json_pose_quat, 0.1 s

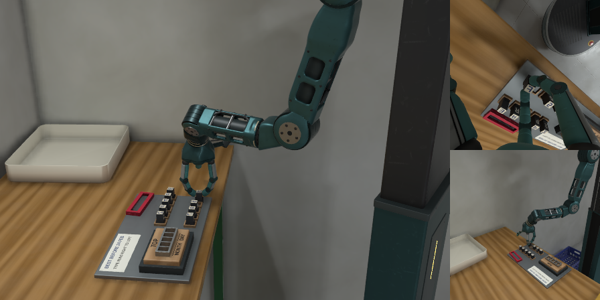R 468 -12 48, 0 1 -100, -60 80 0, 83, tips 0 -115 131, 15 9 156, -15 9 156. Base. Camera -364 1090 780, 51 -76 -41, -83 -56 -1
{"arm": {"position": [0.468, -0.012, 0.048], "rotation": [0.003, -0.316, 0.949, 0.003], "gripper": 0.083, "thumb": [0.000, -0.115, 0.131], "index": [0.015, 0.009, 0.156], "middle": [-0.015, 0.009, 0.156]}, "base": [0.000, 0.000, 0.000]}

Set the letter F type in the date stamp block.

{"arm": {"position": [0.468, -0.012, 0.049], "rotation": [0.004, -0.312, 0.950, 0.003], "gripper": 0.068, "thumb": [0.000, -0.116, 0.131], "index": [0.005, 0.003, 0.152], "middle": [-0.005, 0.003, 0.152]}}
